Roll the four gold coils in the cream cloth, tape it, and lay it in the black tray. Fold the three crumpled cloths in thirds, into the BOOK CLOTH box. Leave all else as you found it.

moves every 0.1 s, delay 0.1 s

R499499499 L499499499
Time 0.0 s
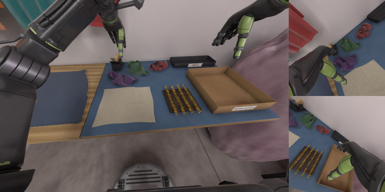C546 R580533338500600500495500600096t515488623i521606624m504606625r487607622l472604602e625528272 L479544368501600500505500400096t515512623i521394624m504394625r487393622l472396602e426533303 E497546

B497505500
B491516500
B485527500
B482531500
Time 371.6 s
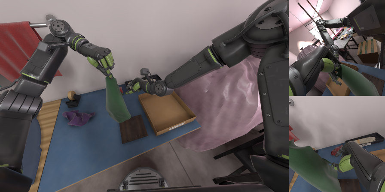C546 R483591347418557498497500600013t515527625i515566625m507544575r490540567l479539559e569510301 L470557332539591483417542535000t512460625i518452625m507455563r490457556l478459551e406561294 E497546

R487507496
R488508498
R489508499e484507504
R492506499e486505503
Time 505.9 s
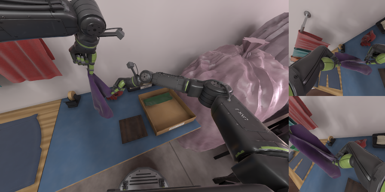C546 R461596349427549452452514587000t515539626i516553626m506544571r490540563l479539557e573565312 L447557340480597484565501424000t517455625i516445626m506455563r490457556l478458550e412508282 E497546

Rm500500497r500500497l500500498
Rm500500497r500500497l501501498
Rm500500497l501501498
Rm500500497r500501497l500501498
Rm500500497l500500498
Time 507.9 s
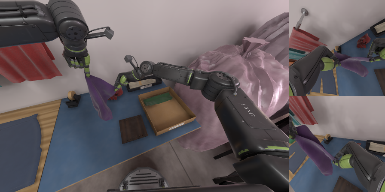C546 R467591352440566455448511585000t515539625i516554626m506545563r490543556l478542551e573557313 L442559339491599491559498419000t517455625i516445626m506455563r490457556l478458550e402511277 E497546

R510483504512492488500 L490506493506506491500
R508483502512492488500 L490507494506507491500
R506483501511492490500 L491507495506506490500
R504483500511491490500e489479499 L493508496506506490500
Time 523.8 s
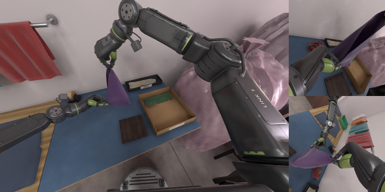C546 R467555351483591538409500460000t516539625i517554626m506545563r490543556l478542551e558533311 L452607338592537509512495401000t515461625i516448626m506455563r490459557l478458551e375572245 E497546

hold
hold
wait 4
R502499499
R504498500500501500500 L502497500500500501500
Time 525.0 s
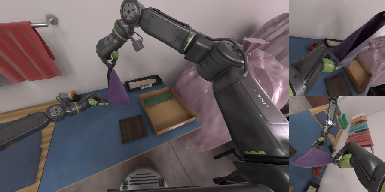C546 R469555352484591539407500462000t516539625i517554626m506545563r490543556l478542551e560533311 L452606339592539508510496401000t515461625i516448626m506455563r490457556l478458551e376571246 E497546

R517496505499506502500 L508490503501503504500
R518496505498507502500 L510489503501503504500
R521496506498509502500 L511487503501504505500
R523496507498509502500 L511486504501505506500
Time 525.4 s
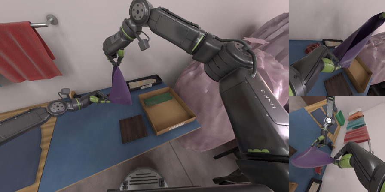C546 R475554354485591538405496471000t516539625i517554626m506545563r490543556l478542551e566533311 L455602340590543505506497400000t514461625i516448626m506455563r490457556l478458551e376569249 E497546

R524496507498510503500 L512485505501505506500
R524497507498510503500e521498496 L513485505501504506500
R524497508498510503500 L513485505501504506500
R524496507498510503500 L514486505501505506500
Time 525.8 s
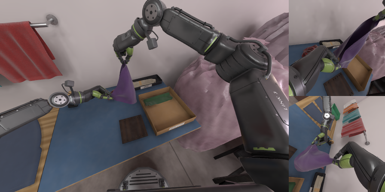C546 R485553358487592537401492485000t515539625i517554626m506545563r490543556l478542551e575533310 L460597342586551499500499400000t514461625i516448626m506455563r490457556l478458551e377566255 E497546

R524498507498510503500 L513486505501505506500
R524499507498510503500 L513486505501505506500
R524500507497510503500 L514486505501504506500
R523499507497509503500 L515486505501502507500
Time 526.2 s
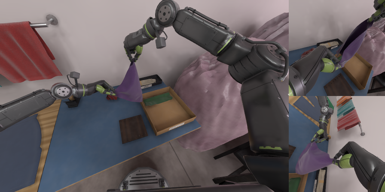C546 R495553361488592536401487500000t515539625i517554626m506545563r490543556l478542551e584533308 L464592345581559494493500400000t514461625i516448626m506455563r490457556l478458551e379564261 E497546

R523500507498509502500 L515487504502499509500
R523500507498510502500e516500493 L515487503502497510500
R523500506498510503500e516499493 L515487503502496511500
R523500506498510503500 L515488503502496511500
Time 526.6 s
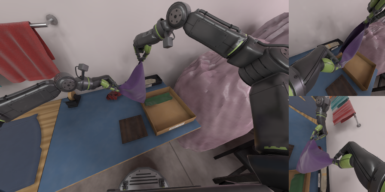C546 R504553365489593534403483515000t515539625i517554626m506545563r490543556l478542551e591534305 L470587347573568495493501400000t514461625i516448626m506455563r490457556l478458551e382561268 E497546

R523503507498510503500 L515489504503495511500
R523503507498510503500 L515490504502495511500
R522503507498510503500 L515489504502496511500
R522504507498510502500 L515490504502496511500e515486521
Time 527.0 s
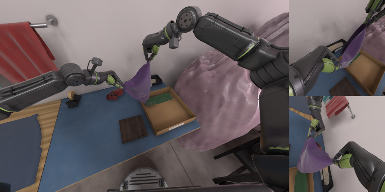C546 R514555368490594533407479530000t515539625i517554626m506545563r490543556l478542551e598535302 L476583349561579503500503400000t514461625i516448626m506455563r490457556l478458551e386557276 E497546

R522505506498510502500 L515490504503495511500
R522505506498510503500 L515490504503495511500
R522505506498510503500e511501493 L516491504502496510500
R522506507498510503500 L516492505502496511500
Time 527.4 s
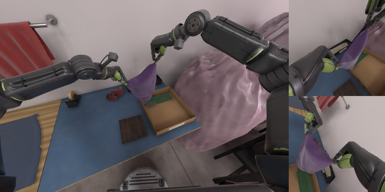C546 R523557371491595531413477544000t515539625i517554626m506545563r490543556l478542551e603537299 L481579352547588509506507400000t514461625i516448626m506455563r490457556l478458551e394551285 E497546

R521506507498509503500 L516493505502495511500
R520507506498509503500 L516493504503495511500
R520508506498510502500 L515493504503496511500
R520508505498510502500 L515493504502496511500
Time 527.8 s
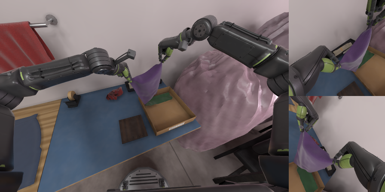C546 R532560374491595529422475557000t515539625i517554626m506545563r490543556l478542551e607538296 L487577355532594515511512401000t515461625i517448626m506455563r490457556l478458551e404545293 E497546

R520508506498510503500 L515493505502495511500
R520509506498510503500 L516494505502495511500
R520509506498510502500 L516495505502496510500e532485512
R519509505498509502500 L515494505502496510500
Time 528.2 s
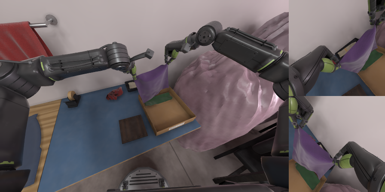C546 R541564377491596527433474569000t515539625i517554626m506545563r490543556l478542551e611540293 L494575357515597519516517403000t515461625i517448626m506455563r490457556l478458551e417539300 E497546

R516508504498508503500 L513495504502496509500
R514508504498508502500e504500496 L512496504502497508500
R512506504499507501500 L510496503502497507500
R510504503499506501500 L508496502502497506500
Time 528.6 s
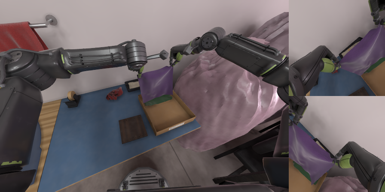C546 R549569380490596525443474578000t515539625i517554626m506545563r490543556l478542551e614541291 L499573360500597522518522404000t515461625i517448626m506455563r490457556l478458551e429534304 E497546

R507504501499505501500 L506497502501498505500
R505503501499503501500 L505497501501499504500
R503501500500502501500 L503497500501499502500
R501500499 L502498500501499501500
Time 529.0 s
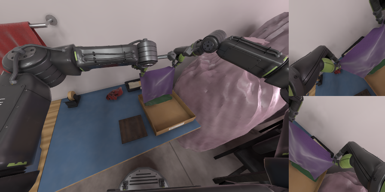C546 R553571381491597524449474582000t515539625i517554626m506545563r490543556l478542551e615542290 L502572361492597524520525405000t515461625i517448626m506455563r490457556l478458551e437532305 E497546

R499499499
hold
L498499498500500500500
hold
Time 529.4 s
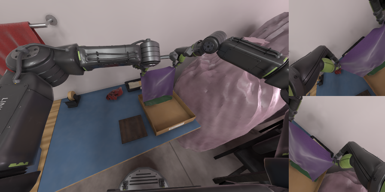C546 R553572381490596525450474583000t515539625i517554626m506545563r490543556l478542551e615542290 L503572362490596524520526406000t515461625i517448626m506455563r490457556l478458551e438532305 E497546

hold
hold
L498499499
R498499498
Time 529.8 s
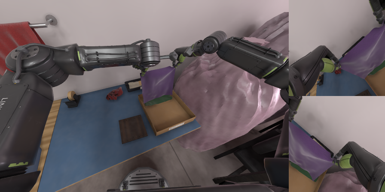C546 R553572381490596525450474583000t515539625i517554626m506545563r490543556l478542551e615542290 L503572361490597524520526406000t515461625i517448626m506455563r490457556l478458551e438532305 E497546

hold
R498498498 L498499498
hold
hold
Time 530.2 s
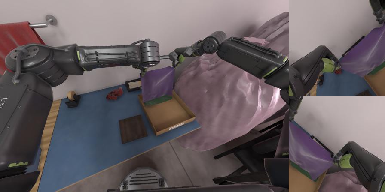C546 R553572381490596525450474583000t515539625i517554626m506545563r490543556l478542551e615542290 L503572361490597524520526406000t515461625i517448626m506455563r490457556l478458551e438532305 E497546

hold
hold
hold
R503500500499500501500 L502499500
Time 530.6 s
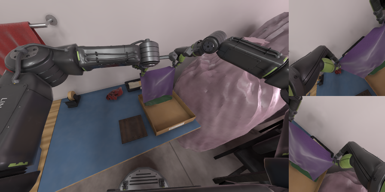C546 R553572381490596525450474583000t515539625i517554626m506545563r490543556l478542551e615542290 L503572361490597524520526406000t515461625i517448626m506455563r490457556l478458551e438532305 E497546

R508500502499500503500 L506499501
R514502504498501504500 L512500503
R518503505498501505500 L516501504
R518504505498500505500 L516503504
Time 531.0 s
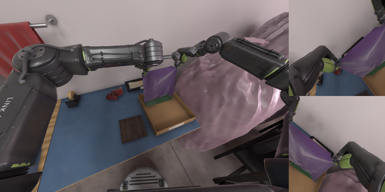C546 R557573383486596522452474584000t515539625i517554626m506545563r490543556l478542551e616543289 L507572363490597524520526406000t515461625i517448626m506455563r490457556l478458551e441532306 E497546

R517505505499500504500 L515504504
R514506504499500504500 L512504503
R512507503498500504500 L510504502
R510507502498500504500 L507505502e510501500
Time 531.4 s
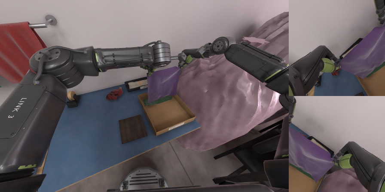C546 R564575385479596520454472584000t515539625i517554626m506545563r490543556l478542551e617547288 L513574365490597524520526406000t515461625i517448626m506455563r490457556l478458551e448534306 E497546

R508508502498500504500 L506507501
R505508501499500504500 L502507500
R502509500499500504500 L500507499
R501510499499500504500 L498509498
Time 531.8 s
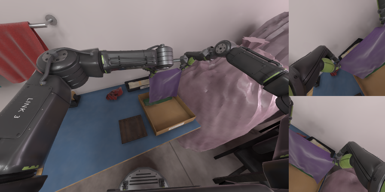C546 R567579386473595518456471585000t515539625i517554626m506545563r490543556l478542551e617550288 L515578366490597524520526406000t515461625i517448626m506455563r490457556l478458551e451535307 E497546

R500512499498500504500 L498510498
R500514499498500504500e499506501 L498512498
R500515499499500504500 L499513498
R500515499 L498515499
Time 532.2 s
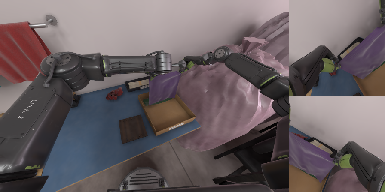C546 R568585386467593516457471586000t515539625i517554626m506545563r490543556l478542551e618553288 L515583366490597524520526406000t515461625i517448626m506455563r490457556l478458551e451538307 E497546

R500516498500500501500 L498515499
R499512498 L498512498
R499507499 L499508498
R499502499 L499503499
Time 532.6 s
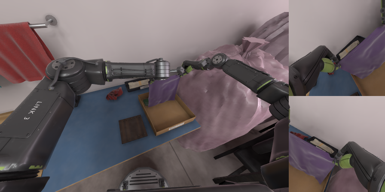C547 R568592386466593515458470586000t515539625i517554626m506545563r490543556l478542551e618557287 L515589365490597524520526405000t515461625i517448626m506455563r490457556l478458551e450542308 E497546

hold
hold
hold
hold
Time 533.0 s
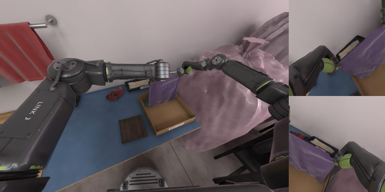C546 R568593386466593515458470586000t515539625i517554626m506545563r490543556l478542551e618557287 L515590366490597524520526406000t515461625i517448626m506455563r490457556l478458551e451542308 E497546

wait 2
R499501498500501500500 L498501498
R499503497 L499503497
R500506496499499500500 L499507496499500499500
R501508495498497499500 L500509494498499499500
R502507493 L501508492
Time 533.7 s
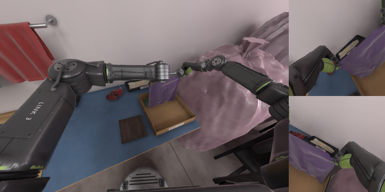C546 R568594386466593515458471586000t515539625i517554626m506545563r490543556l478542551e618558287 L515592365491597524520525405000t515461625i517448626m506455563r490457556l478458551e451543308 E497546

R503505490500500500500 L502505490
R504502487501501500500 L503503487
R505501485501502500500 L504502485501501500500e504499500
R505501485501502500500 L504502485501502500500e504499500
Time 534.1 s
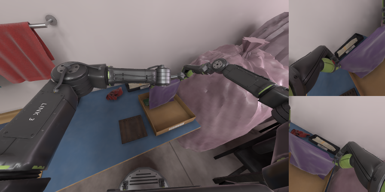C547 R570597382466593514457471586000t515539625i517554626m506545563r490543556l478542551e621559284 L516595361491597522521524405000t515461625i517448626m506455563r490457556l478458551e451545308 E497546

R504502485 L504502485e504501500
R504503486500502500500 L503503486500502500500e503501500
R504504487 L503504487
R504506487500501500500 L503506488500501500500
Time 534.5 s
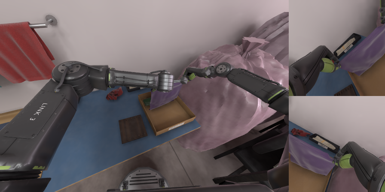C546 R572598376466593516459471587000t515539625i517554626m506545563r490543556l478542551e625559279 L519596355491597524519525405000t515461625i517448626m506455563r490457556l478458551e452544308 E497546

R504507488500501500500 L503507487500501500500
R504506488 L503507488500501500500
R503505488500501500500 L503506487500501500500e503511501
R504504487 L503505486500501500500e503518501
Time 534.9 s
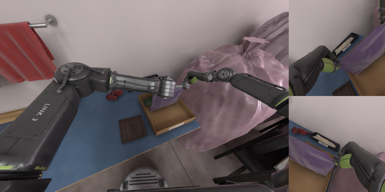C546 R574602371466593516461471587000t515539625i517554626m506545563r490543556l478542551e628559274 L521599351492597524517525405000t515461625i517448626m506455563r490457556l478458551e453546308 E497546

R504503486501501500500 L504503486e503520501
R504505488 L503505488500501500500e503516500
R502504491e503498495 L502505491e503513499
R501509493 L501510493500501500500e503520499
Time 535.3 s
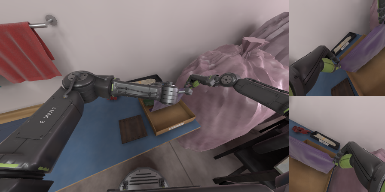C546 R576604367466592517462470588000t515539625i517554626m506545563r490543556l478542551e630559269 L523602346492597524516525405000t515461625i517448626m506455563r490457556l478458551e454553309 E497546

R501511495500501500500 L501512495e501521499
R500515496 L499515496e501516499
R500514497 L499514496e501512499
R499510499 L499511498e502512498
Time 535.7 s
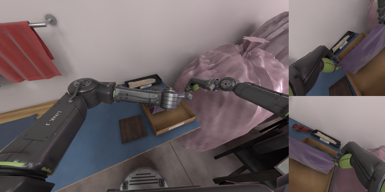C546 R577609364466593517463470588000t515539625i517554626m506545563r490543556l478542551e631559267 L523607344492597524515525404000t515461625i517448626m506455563r490457556l478458551e454560308 E497546

R498511500 L498511500e501513498
R498507501 L498507501e500512498
R498504501 L498505501e500512498
R499500500 L498501500
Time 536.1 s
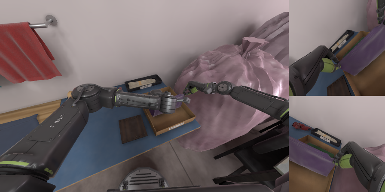C546 R576615365466592517463470588000t515539625i517554626m506545563r490543556l478542551e630561268 L523612344492597524515525404000t515461625i517448626m506455563r490457556l478458551e454566308 E497546

hold
hold
hold
hold
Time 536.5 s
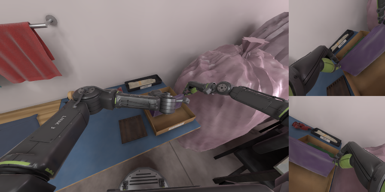C546 R576615365466592517463470588000t515539625i517554626m506545563r490543556l478542551e630562269 L523613344492597524515525404000t515461625i517448626m506455563r490457556l478458551e454568307 E497546

hold
R497499502501500498500 L498500502501501500500
R495499506501501497500 L496500506
R492501510500500496500 L494502511499500500500
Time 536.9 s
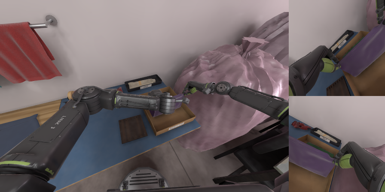C546 R576615366468593518463470588000t515539625i517554626m506545563r490543556l478542551e630562269 L523613345492597525515526404000t515461625i517448626m506455563r490457556l478458551e453568307 E497546

R491502513500500496500 L494503515
R491503514500500496500 L494504515499500500500
R492504513500500496500 L494505514499501500500
R492505512501501496500 L494506513
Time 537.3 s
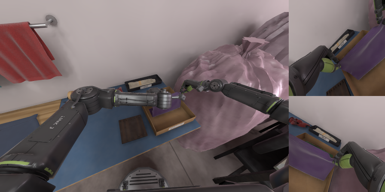C546 R573617372473595517461473588000t515539625i517554626m506545563r490543556l478542551e627562275 L521615352492597523515524404000t515461625i517448626m506455563r490457556l478458551e452568307 E497546

R492506511502501496500 L494506512501501500500
R493507511502501496500 L495507511
R492508511502501497500 L494509512501502500500
R493509511501502497500 L494511511
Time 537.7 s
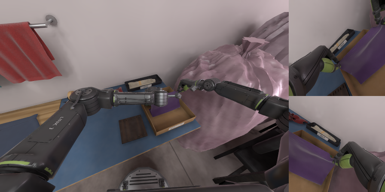C546 R571621378478596520461473588000t515539625i517554626m506545563r490543556l478542551e623563281 L519619357492597523513524404000t515461625i517448626m506455563r490457556l478458551e450569307 E497546

R493511510501502496500 L494512511501502500500e497503499
R493511509502502496500 L495512510501502500500e498503499
R493513509502502497500 L495512510501502500500e499504499
R494514508502503497500 L495514508501503500500
